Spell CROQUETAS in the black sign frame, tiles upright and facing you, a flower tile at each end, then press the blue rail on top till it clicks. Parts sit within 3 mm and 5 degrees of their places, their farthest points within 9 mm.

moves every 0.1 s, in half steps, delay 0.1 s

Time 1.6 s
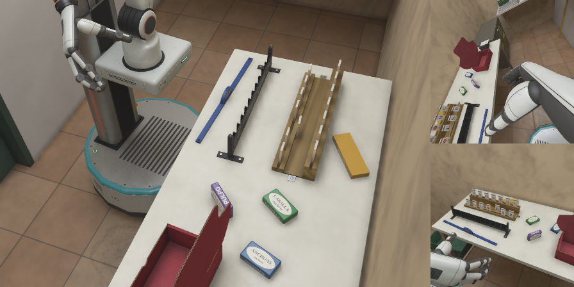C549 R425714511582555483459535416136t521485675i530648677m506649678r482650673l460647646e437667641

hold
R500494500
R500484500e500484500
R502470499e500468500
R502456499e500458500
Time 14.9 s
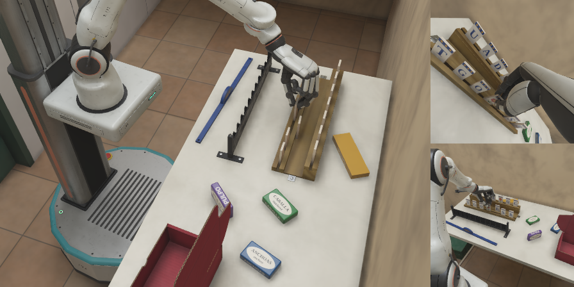C549 R563762516497594465595491470004t521550676i533576678m509575678r486557594l470556585e446646537

R491478511t502515496i499495498m499493497r500500496l501500496
R480480531i499492497m500492496r500500496l501501496
R472476554r500500496
R469470575t501514496r500500496l501501497
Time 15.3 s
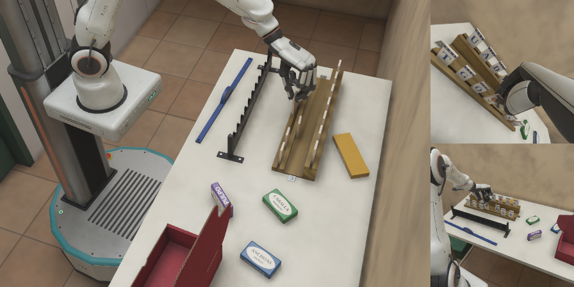C549 R560756523498594465595491470002t522553676i534576678m509575678r486557588l470557579e440643539

R468470586i498493498r499501496l500501497
R472470591
R474470593r499501496l500501497
R477470594
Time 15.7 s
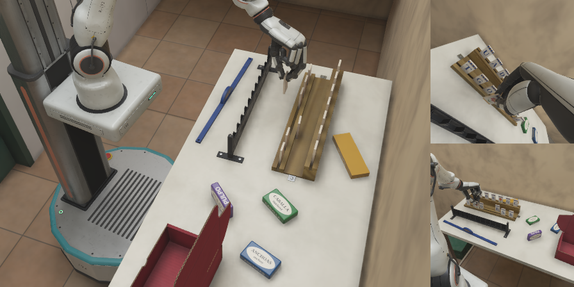C549 R554750542498593464595490470002t522553676i533576678m510575678r486558584l470558576e435641544

R477472594r500501497l500501497
R473476595
R471478596r500502498
R470486583
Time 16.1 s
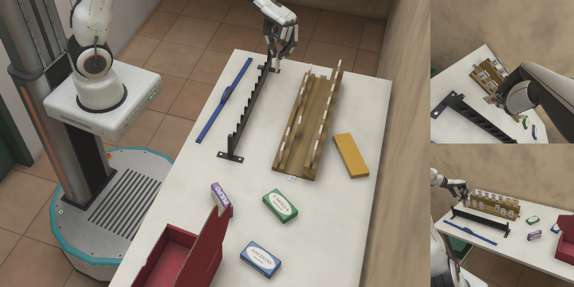C549 R550745560498593464595490470002t522553676i533576678m510575678r486559581l469559573e433641548

R470494571
R476500546t501514495r499502499
R484504525
R492504509
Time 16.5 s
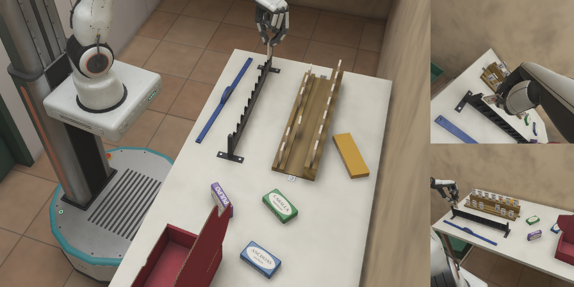C549 R544744574498593464595490470002t522553676i533576678m510575678r485561580l469559573e432642552

hold
R498500499
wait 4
R500498500
R501502502502498501500
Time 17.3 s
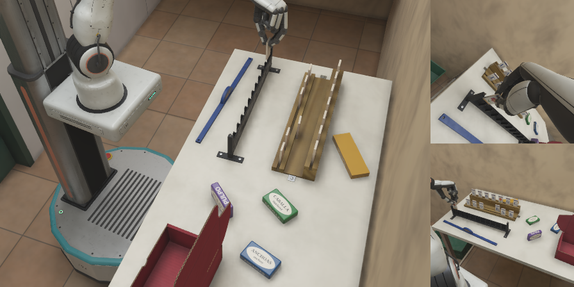C549 R544745574498593465595491470002t522553676i533576678m510575678r485561580l469559572e433642553

R499504504503494503500
R499504504501494504500
R499504504501496502500
R501506502
